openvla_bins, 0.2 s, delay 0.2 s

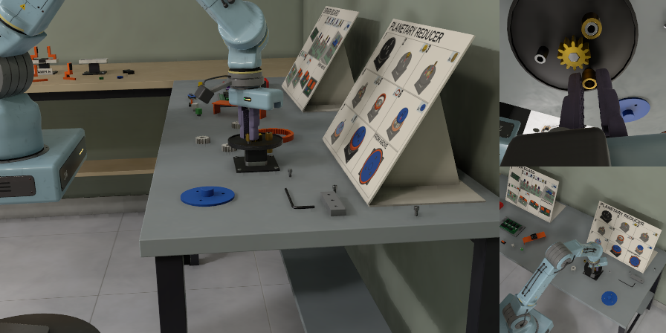R -5 -66 1163, 3 96 29, 73 18 -66, 13. Camera 349, -2 -96 -29

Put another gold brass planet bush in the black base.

128 129 128 128 128 128 0
